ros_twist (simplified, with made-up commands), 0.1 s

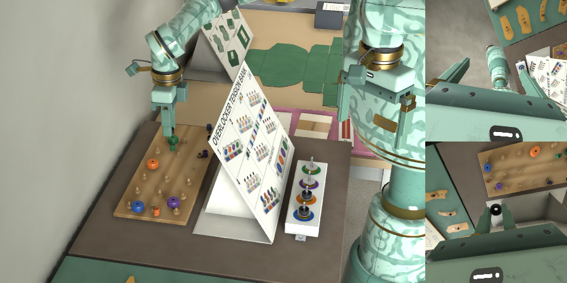R 419 -389 246, -1 0 -100, -78 -62 1, 24. L 389 133 467, 0 0 -100, 0 -100 0, 110. Base. Camera 1264 729 1080, -56 -64 -53, -75 66 -1

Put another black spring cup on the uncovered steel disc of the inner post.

right_twist: {linear: {x: 0.141, y: 0.210, z: 0.096}, angular: {x: -0.01, y: 0.00, z: 1.18}}
right_gripper: {position: 0.015}
left_twist: {linear: {x: 0.000, y: 0.000, z: 0.000}, angular: {x: 0.00, y: 0.00, z: 0.00}}
left_gripper: {position: 0.110}
cmd_vel: {linear: {x: 0.000, y: 0.000}, angular: {z: 0.00}}
